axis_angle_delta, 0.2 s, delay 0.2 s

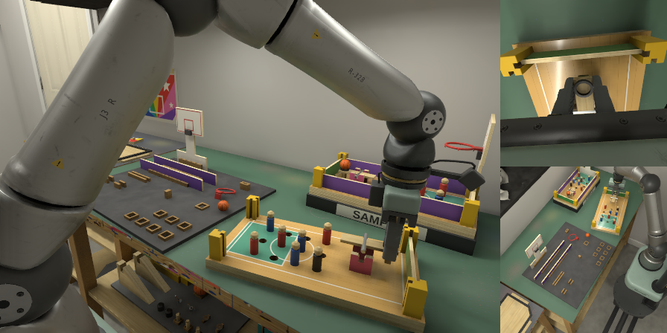R 465 -329 919, 0 0 -100, -98 -22 0, 23. Base. Camera -36 -403 1221, 76 56 -33, 60 -80 1

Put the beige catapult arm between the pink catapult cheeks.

position: 0.1 0.1 -0.4; rotation: 0.02 0.06 1.00 0.3; gripper: 0.0
